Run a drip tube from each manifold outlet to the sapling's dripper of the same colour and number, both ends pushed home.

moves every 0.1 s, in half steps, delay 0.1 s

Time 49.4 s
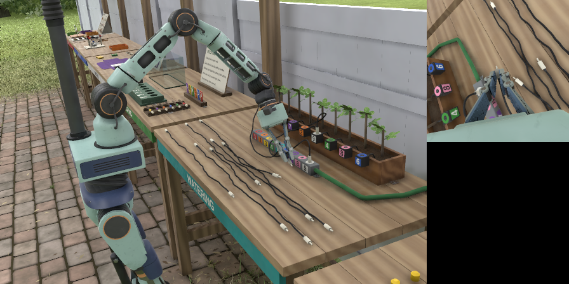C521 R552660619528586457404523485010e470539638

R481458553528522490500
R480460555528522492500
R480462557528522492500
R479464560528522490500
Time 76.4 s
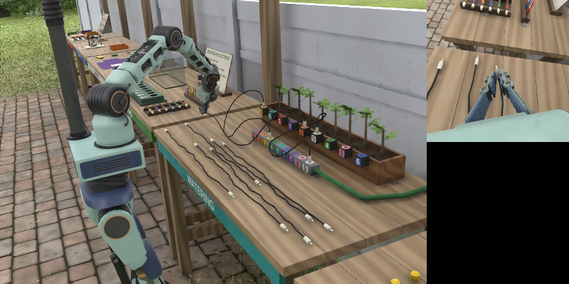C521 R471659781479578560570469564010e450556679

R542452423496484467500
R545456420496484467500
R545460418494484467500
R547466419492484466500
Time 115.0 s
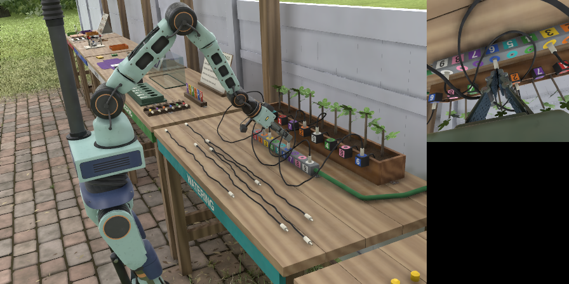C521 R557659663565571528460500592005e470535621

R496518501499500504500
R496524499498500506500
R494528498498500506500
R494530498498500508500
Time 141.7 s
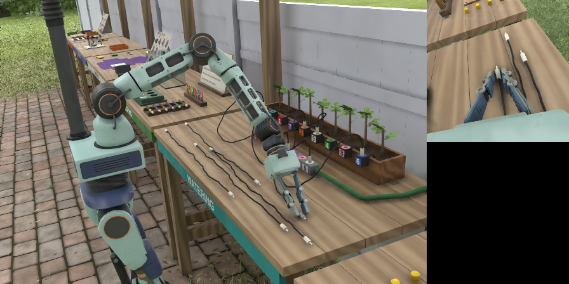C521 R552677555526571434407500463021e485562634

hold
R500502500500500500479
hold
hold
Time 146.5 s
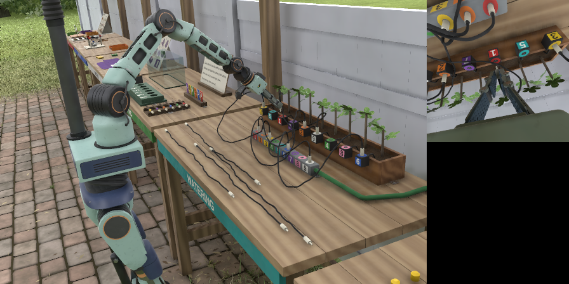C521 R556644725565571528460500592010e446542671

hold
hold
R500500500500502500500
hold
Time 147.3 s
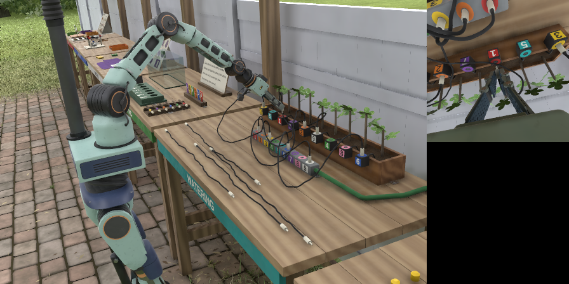C521 R557645726565571528460500592010e448545672

hold
R500510500
R500518500503500499500
R501520498
R501518498500500500500
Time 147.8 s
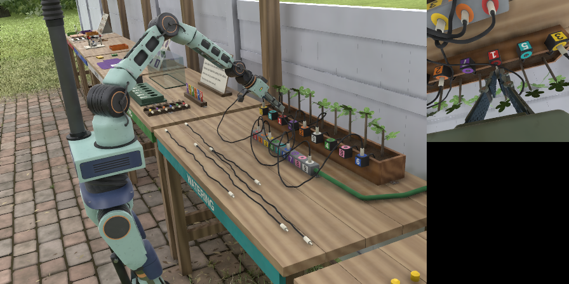C521 R557647726565571528461499592010e449546672

R498518499
R498518499497500501500
R496522499
R495528496496500505500
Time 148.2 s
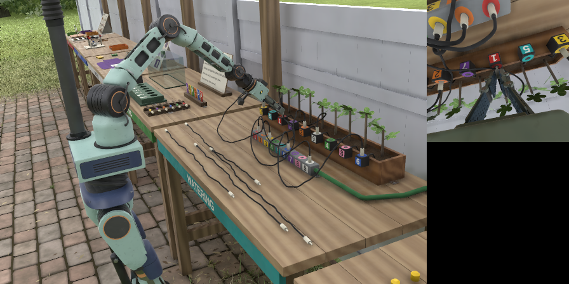C521 R557649726566570529460500592010e449548673

R496532494496500507500
R494534494495500509500
R494542494
R492548493493500510500
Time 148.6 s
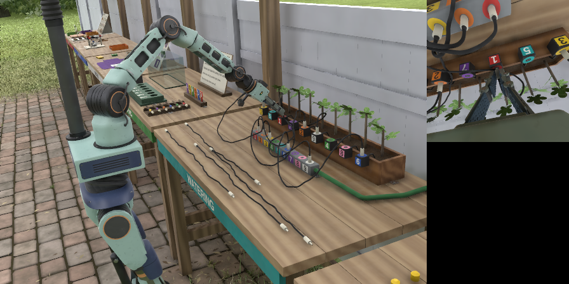C521 R557651726565570529460499592010e450549673

R492554493492500512500
R492562491491502514500
R490568491491502514500
R490574491489500515500
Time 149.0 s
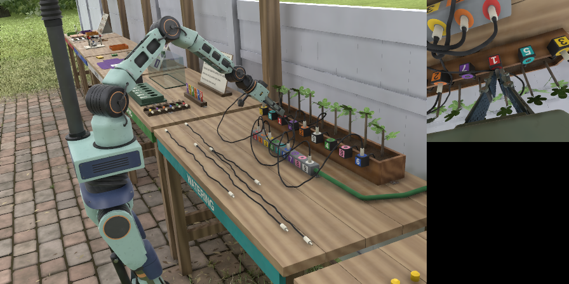C521 R557651726565570529460499592010e451549674

hold
R492558491
R496526494498502506500
R501500498503502499500
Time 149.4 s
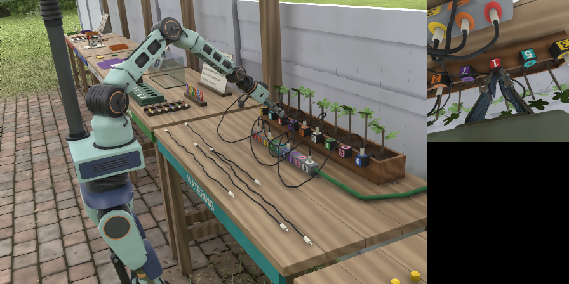C521 R557653726564572528460500592010e451550674

R503494499501502496500
hold
R503492499
hold
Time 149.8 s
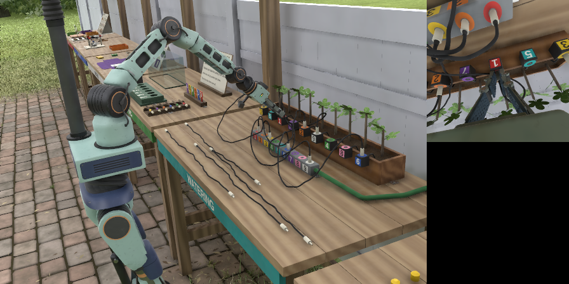C521 R557653726564571528460500592010e450549674

hold
R503492499503500497513
hold
hold
hold
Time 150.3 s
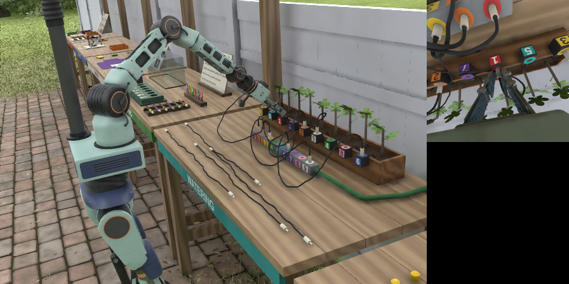C521 R558651725565570529460499592024e451549673

R490496497
R478480491
R463462484497500501500
R449450475493496502500
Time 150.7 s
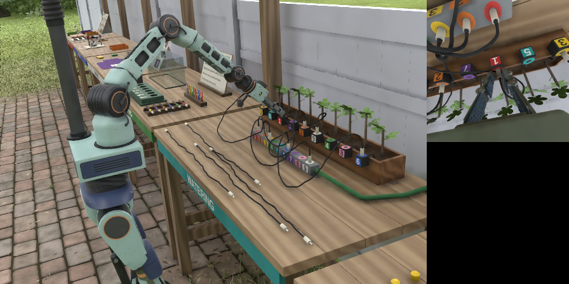C521 R555650725565570529460499592024e449546673

R447448468488490505500
R453452464478484510500
R460460462471480512500
R460466460471478512500
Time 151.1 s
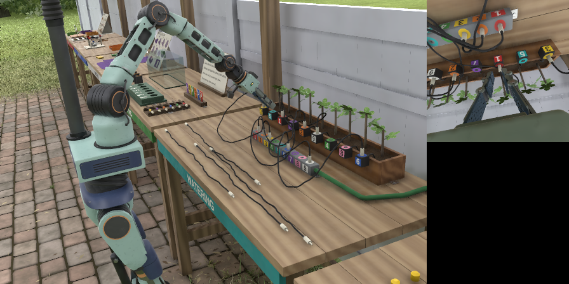C521 R545639718561575527454506588024e441533666

R462470456470478514500
R463476450469478513500
R467482447469478513500
R465484447470478514500
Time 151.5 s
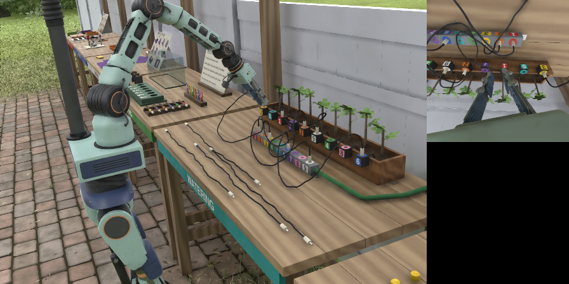C521 R536633709550584518439520577024e439525657

R468488442471478512500
R469494440470478514500
R470500436469478513500
R473502435469478511500
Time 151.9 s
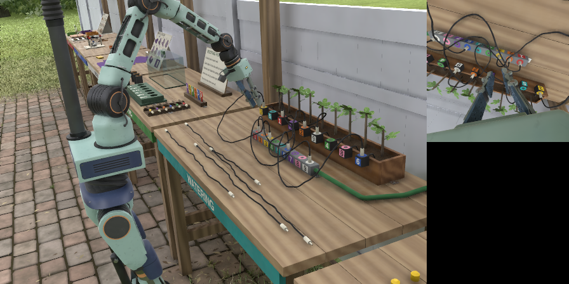C521 R529630696540591506425529560024e438521651

R473508433471478512500
R476512431470478514500
R478516430470478514500
R478520430471478512500
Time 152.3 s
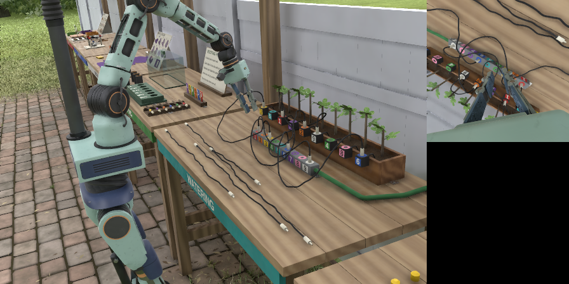C521 R523632682532594492414533539024e437519648

R479524428469478511500e501504509
R481526429469478511500e504508514
R484532432469478511500
R487534431471480512500
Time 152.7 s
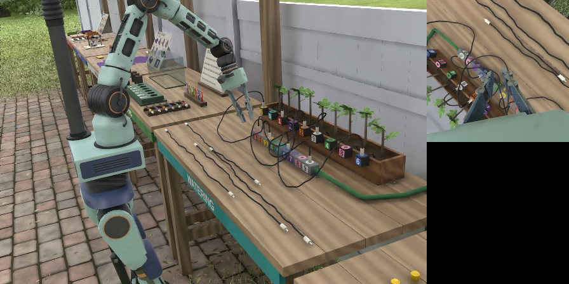C521 R519636666527593476407532516024e438520648

R487540431470480514500
R489542436471478512500
R490544438471478512500
R492546439469478511500
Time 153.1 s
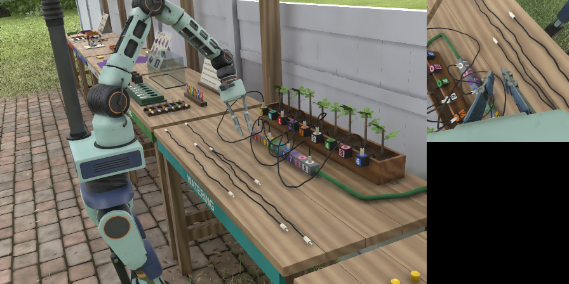C521 R516645651524588460403524495024e441523652

R496550442469478511500
R498554447471478512500
R500554454472478510500
R501554456472478510500
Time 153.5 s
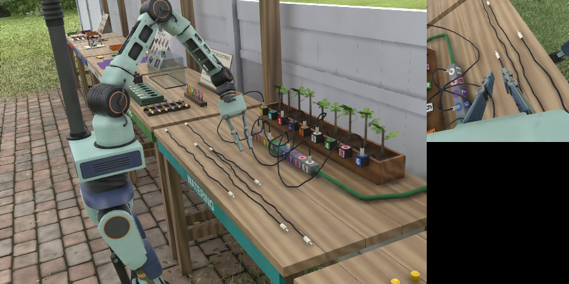C521 R515656639525580445404512474024e446531659

R503552465476482509500
R505544477487490506500
R505530485495496503500
R502512492
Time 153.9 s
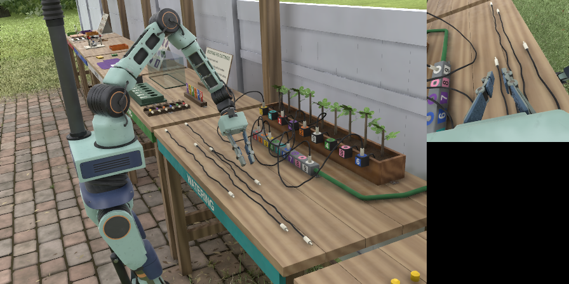C521 R516667631527571435408500461024e451542667

R500502500
hold
R500500500
hold
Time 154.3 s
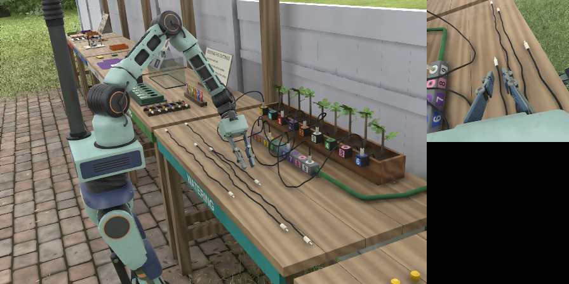C521 R516668630528571435408500461024e452544668

hold
R507504485500498500497
R514510469
R521518454
R523524449
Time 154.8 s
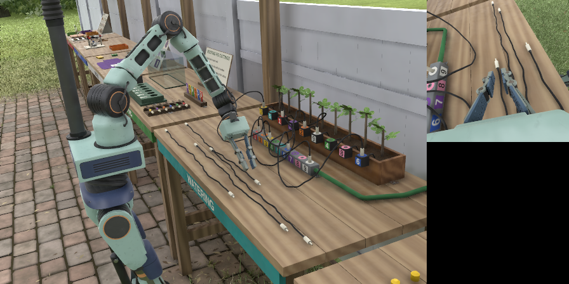C521 R518669627528571435408500460021e453544668

R520528456
R515528467
R507522483
R502520494
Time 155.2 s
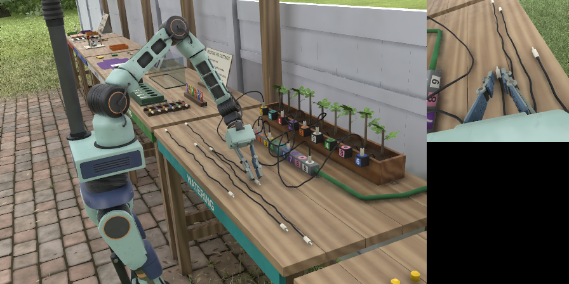C521 R522675618528571435408500460021e459549667

R500512500
hold
R500506500500498500490
R500506500500498500490
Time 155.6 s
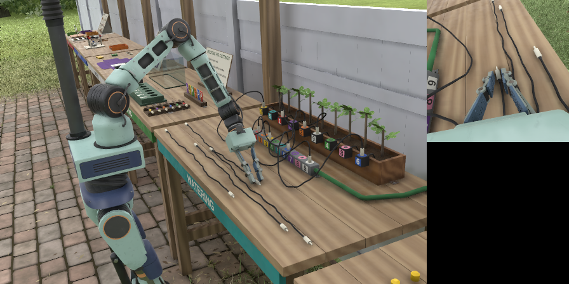C521 R522677617528571435408500460021e459551668

R500506500501500503491
R500504500501500503488
hold
R498504499500500500500
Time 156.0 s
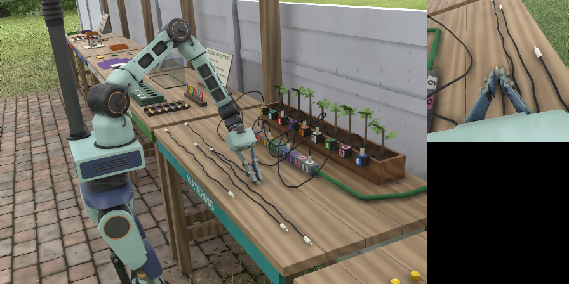C521 R522677617528571435409500460011e459551667

hold
hold
hold
hold
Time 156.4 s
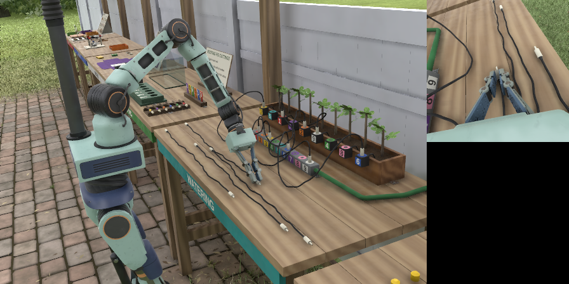C521 R522677617529571435409500460010e459551668

R499494502505504497500
R501482504511508493500
R500472506519512487500
R499466508527514481500
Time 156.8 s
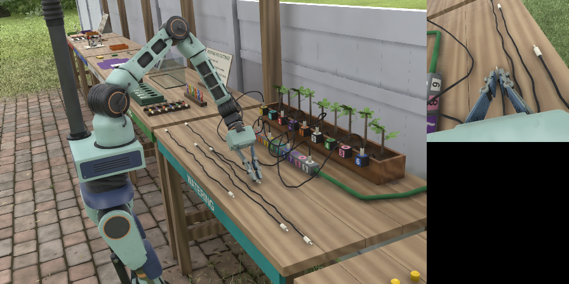C521 R522675617529573438407506463010e458549666

R501462511530516480500
R498462512527516481500
R498464514526516483500
R497462516529516482500
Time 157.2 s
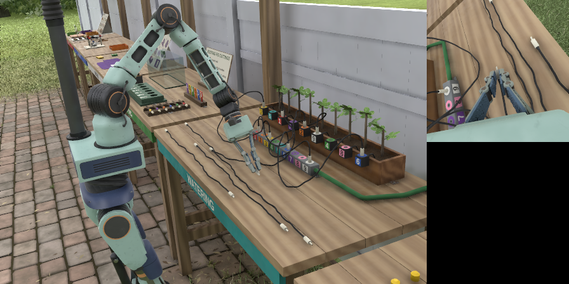C521 R522667620534580451406526478010e453538661

R499462516531516483500
R498462518531516483500
R497462522530514484500
R496462524530514484500
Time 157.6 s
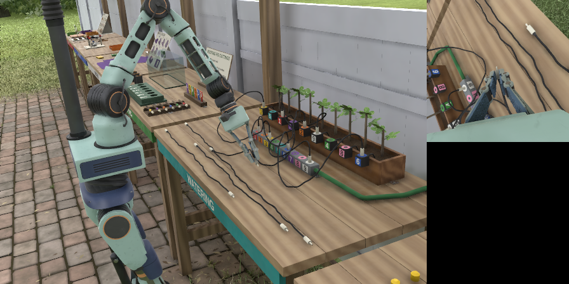C521 R522659624540585466409541496010e446528655

R498462527530516484500
R500464527530514484500
R500464532531514487500
R502466532531514487500
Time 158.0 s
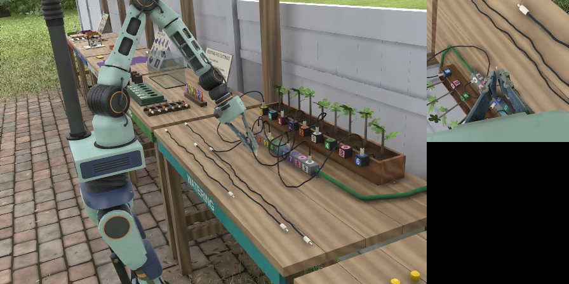C521 R521650629547586481415550516010e438520648

R504470535533516488500
R506472540533516490500
R508474540532514491500
R511478544534514492500
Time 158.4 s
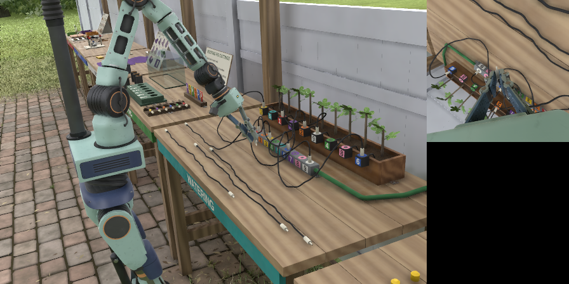C521 R522644636552585494422551536010e433514641

R513484546534516492500
R516486549533516494500
R520492548533518496500
R526498550535518496500
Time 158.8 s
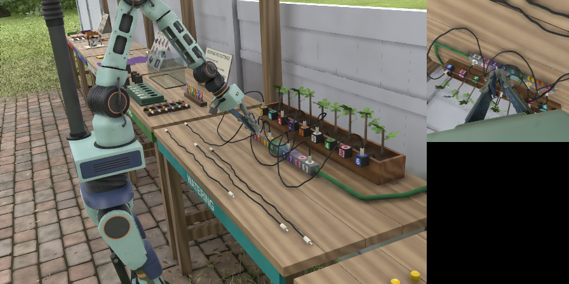C521 R525640646557582509430543556010e433513636

R528506551532518498500
R532512552532520500500
R535518553532520500500
R538526550531522502500
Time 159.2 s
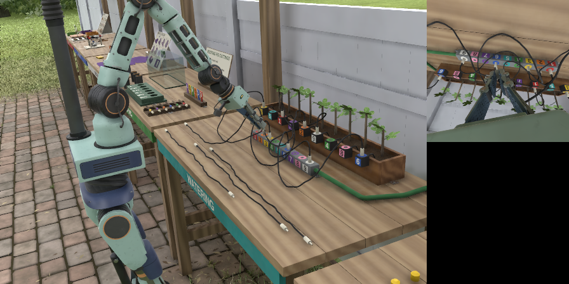C521 R532642659561577521442525577010e439515636

R542534547531522502500
R545540544529522501500
R550550541525520502500
R551556537518516502500
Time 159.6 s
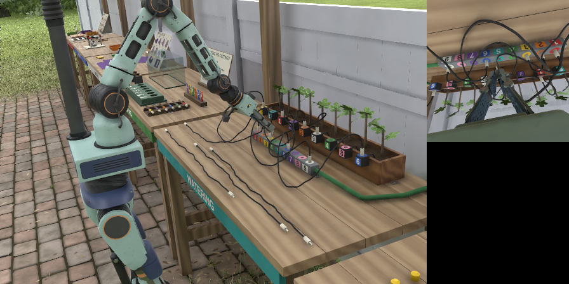C521 R540648668563573526453509588010e450523641

R542550526510510501500
R529538516
R514518509
R503506503
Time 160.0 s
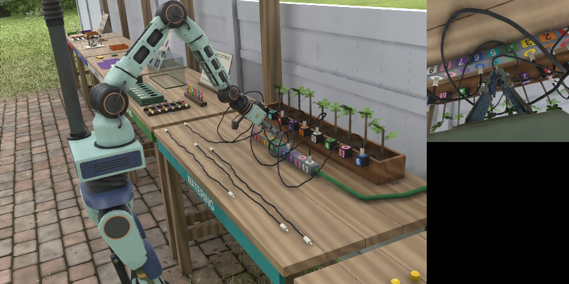C521 R549659674565571528461500592010e460533647

hold
hold
hold
hold
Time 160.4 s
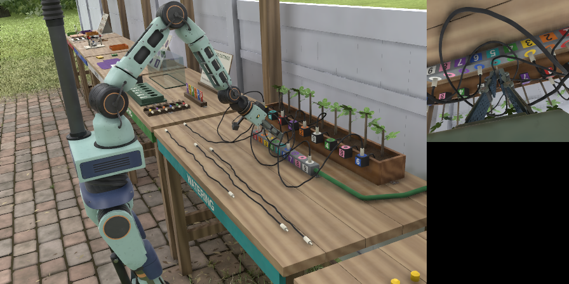C521 R549659674565571528461500592010e460534647

hold
hold
hold
hold
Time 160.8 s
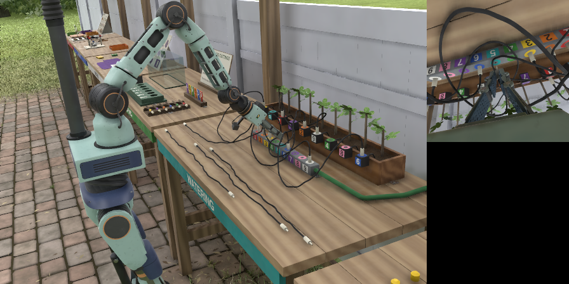C521 R549659674565571528461500592010e460534647

hold
hold
hold
hold
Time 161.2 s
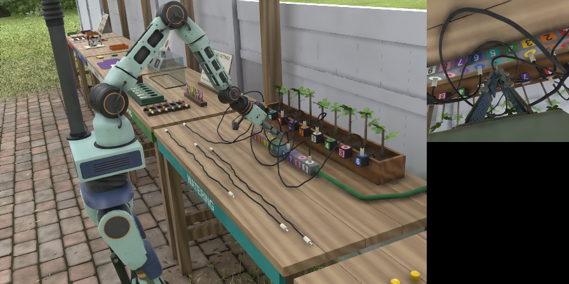C521 R549659674565571528461500592010e460534647

hold
hold
hold
hold
